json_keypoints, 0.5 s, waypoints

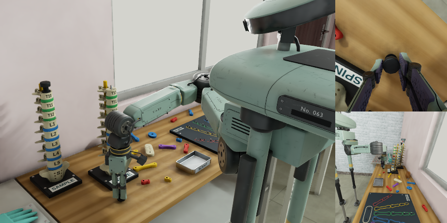R 551 178 44, 0 0 -100, -64 77 -1, 30. Base. Camera -213 674 720, 68 -62 -39, -66 -75 3
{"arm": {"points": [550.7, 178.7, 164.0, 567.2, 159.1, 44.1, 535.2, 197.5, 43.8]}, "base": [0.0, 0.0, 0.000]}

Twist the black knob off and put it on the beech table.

{"arm": {"points": [550.2, 179.1, 158.4, 570.7, 155.1, 38.7, 531.7, 202.2, 38.2]}, "base": [-0.3, -0.3, 0.000]}
